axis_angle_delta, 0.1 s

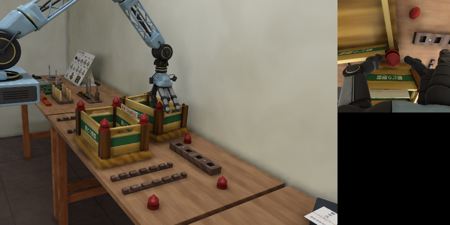R 786 -4 196, 0 -4 -100, 0 -100 4, 59, tips 0 -43 176, 30 119 162, 0 39 178, -30 116 164. Base. Camera -96 -1284 648, 57 77 -30, 82 -57 7

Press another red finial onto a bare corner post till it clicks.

position: 0.0 0.0 0.3; gripper: 5.6; thumb: 0.0 0.2 0.0; index: 0.0 0.5 -0.4; middle: 0.0 -0.1 0.1; ring: 0.0 0.8 -0.5
base: 0.0 0.0 0.0
